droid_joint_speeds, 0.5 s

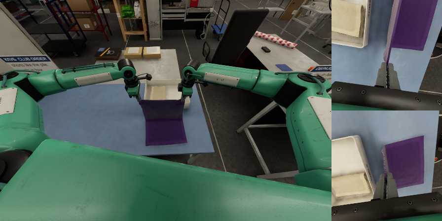R joints 84 20 -96 90 -93 78 -32, 591 -12 258, -2 7 -100, -98 -21 1, 4. L joints 77 55 -87 112 81 -82 -21, 537 252 268, 2 -7 -100, -98 -21 -1, 3. Torso joints 802. Base. Head 10 55. Camera 128 14 782, 56 10 -82, 17 -98 0

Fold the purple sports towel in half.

[-0.02, -0.02, -0.01, -0.07, -0.01, -0.02, -0.04, 0.95, -0.02, -0.02, -0.01, -0.06, -0.02, 0.02, -0.03, 0.95, 0.000, 0.000, 0.000, 0.000, 0.00, 0.00]
